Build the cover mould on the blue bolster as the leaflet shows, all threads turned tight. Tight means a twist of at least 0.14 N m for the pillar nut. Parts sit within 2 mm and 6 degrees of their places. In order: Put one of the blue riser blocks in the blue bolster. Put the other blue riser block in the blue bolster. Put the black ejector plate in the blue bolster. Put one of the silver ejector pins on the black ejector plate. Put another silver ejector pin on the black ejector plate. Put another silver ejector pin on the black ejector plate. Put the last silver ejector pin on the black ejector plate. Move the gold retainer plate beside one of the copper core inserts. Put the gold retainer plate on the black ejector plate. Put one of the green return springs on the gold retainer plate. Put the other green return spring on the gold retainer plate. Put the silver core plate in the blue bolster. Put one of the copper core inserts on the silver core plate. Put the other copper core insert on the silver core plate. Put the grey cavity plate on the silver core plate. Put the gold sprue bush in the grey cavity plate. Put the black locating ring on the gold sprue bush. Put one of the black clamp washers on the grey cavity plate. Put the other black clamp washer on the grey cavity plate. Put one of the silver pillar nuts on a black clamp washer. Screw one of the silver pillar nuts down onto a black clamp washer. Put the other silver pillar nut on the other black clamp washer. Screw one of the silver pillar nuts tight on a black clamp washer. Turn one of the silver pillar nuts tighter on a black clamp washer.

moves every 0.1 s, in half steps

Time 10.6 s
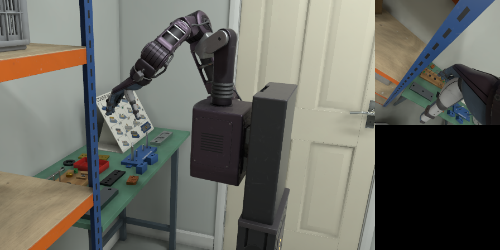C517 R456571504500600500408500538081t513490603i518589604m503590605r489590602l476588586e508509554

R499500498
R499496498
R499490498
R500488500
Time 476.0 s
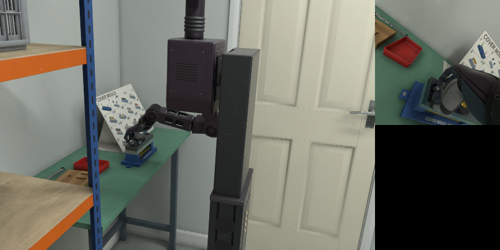C517 R444643632494600503413493550007t513525588i516552590m506537553r491535547l482535543e532606604

R498490499494500487500t500498501i500503502
R498492499495500491500m500500501r500500501l500500501
Rt501500501i499500500m500499505r500500503l500499503
Rm500500505r500499503l500499502
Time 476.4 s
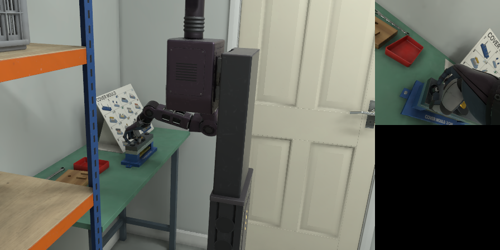C517 R444642631500600500413500550010t513524590i515555592m506537555r491535548l481535544e529606606

Rt501500501m500500505r500499505l501498504
R499500498500492500500m500500505l500500503
R498500499500454500500t501500500r500500504
R498500499500412500500r500500502l500500501e522440606
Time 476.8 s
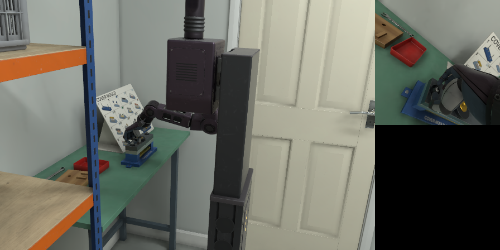C517 R443642631500600500407500536010t514524590i514555592m506537561r491534554l481534548e531603612

R498502499500394500500r500500502l500500501
R498500501498390501500e481416616
R498498501498390499500l501500501
R498496499498398501500e442460554
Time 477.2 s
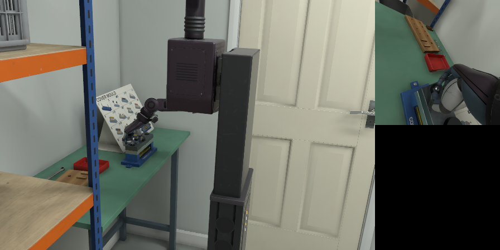C517 R443642631501600500409501458010t514524590i514555592m506537562r491534555l481534549e527587635

R498496499497436505500
R499500498495476505500l500499501
R501502498495496505500
R499500498495500505500
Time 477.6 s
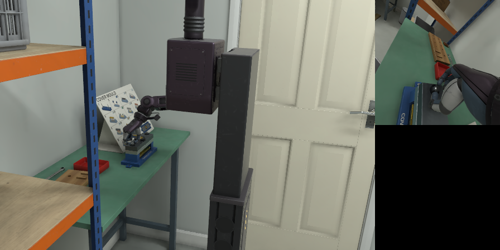C517 R443642631498600498426497433010t514524590i514555592m506537562r491534556l482533550e523586637

R499502498497500503500
R499502498497500503500
hold
hold
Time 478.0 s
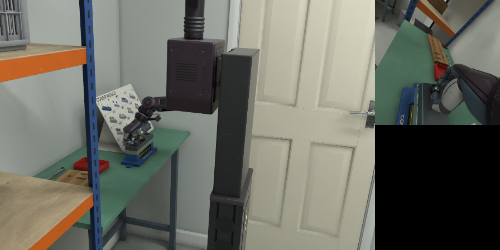C517 R443642631495600495426493433010t514524590i514555592m506537562r491534556l482533550e523587637

hold
Rt500505500i501495500
hold
Ri500495500
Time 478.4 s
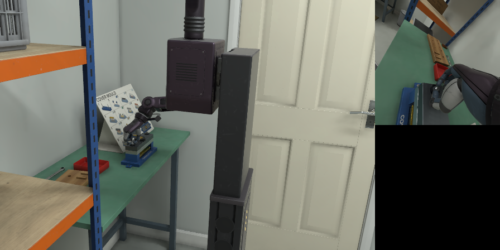C517 R443642631495600495426493433005t514527590i515551592m506537562r491534556l482533550e523587637

Rt500497500i500495500
Rt501502498i501495497
Rt502514492i503486490m500500498r500500498l501500498
Rt503524485i505479482m500500497
Rt503525483i505477481r500500497
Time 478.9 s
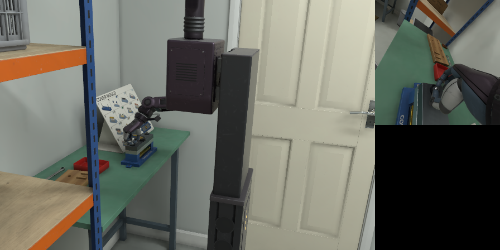C517 R443642631495600495426493433003t515527590i516549591m506537561r491534555l482533549e523587637

R501502498t504526482i506475479m500500497l501500498
R501508498t504526481r500500498
R499512498500510500500m500500497r500500498l500500498
R499512498500524500500r500500498l500500498
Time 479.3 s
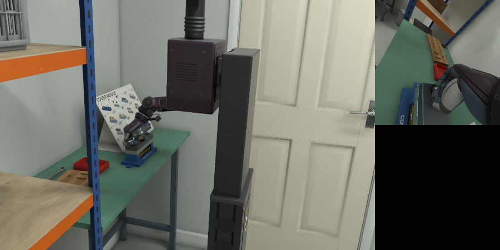C517 R443642631495600495425493434002t515528590i515550592m506537557r492534552l483533547e524587636

R499512498500536500500
R500512500499540498500m500500498r500500498l500501498
R500512500499540498500
R500512500500540500500
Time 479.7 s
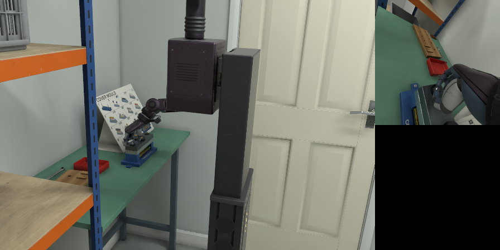C517 R443642631494600497409493458002t512528590i515550592m506537554r492533549l482534544e530588634

R500512500500532500500m500501498r500501498l500501499
R498512501499518498500
R498512501499506498500
hold
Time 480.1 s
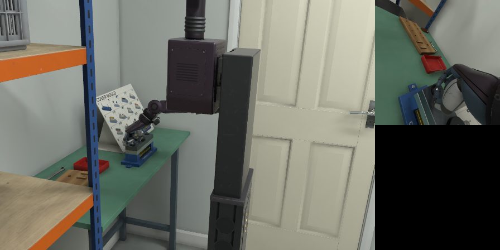C517 R443642631493600498404493472003t511528590i516550592m506538553r492534548l482535543e532589632

hold
Rt505515492i503484491r500501500
Rt499500500i500499500r500500501
Rt500498500i500502500r500499500
Rt500496500i500504500r500499500
Rt500495501i499505501
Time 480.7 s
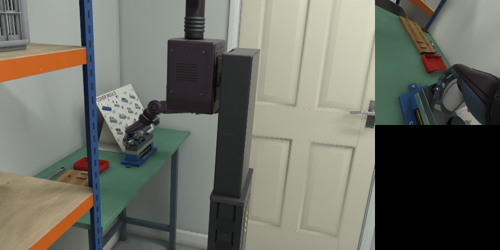C517 R443643631493600498404493472005t511527589i516551591m506538553r492534548l482535543e532589632

hold
R498502499501500496500t500496502i499504502
R498494499503500489500t500496502i500505502
R498492499504500486500
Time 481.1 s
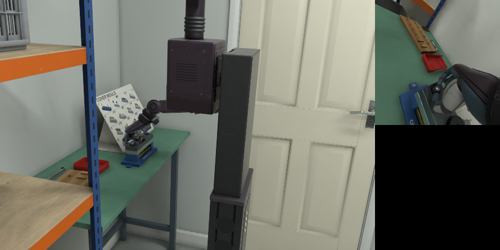C517 R443642631497600499404497472011t511523590i515555592m506538553r492534548l482535543e531589633

Rt501500500i500502501m500500502r500500501l500500501
Rt502501500i500499500m500499505r500500502l501498502
Rt502502500i499498499m500498506r500501504l500499504
R499498498t502501500m500499506r500500503l500499503
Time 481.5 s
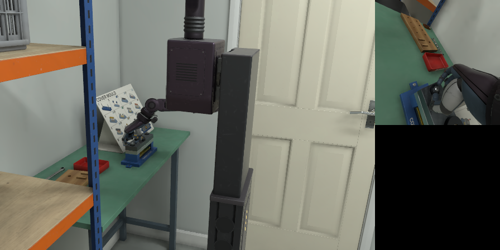C517 R443642631501600500404501472011t512523590i515556592m506537556r492534549l482533545e530589633

Rm500500505
Rr500500502l500500501
Rr500500502l500500501
Rl500500501
Rr500500502l501500503
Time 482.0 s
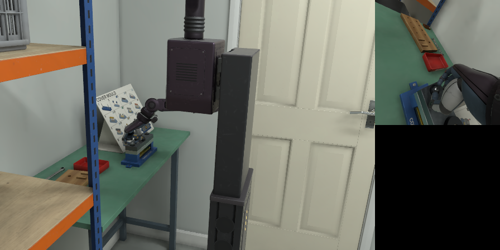C517 R443642631501600500404500472009t514524590i515555591m506536562r492534554l482533548e530589633

hold
Rl500500501
R498500499500494500500
R497500497500466500500
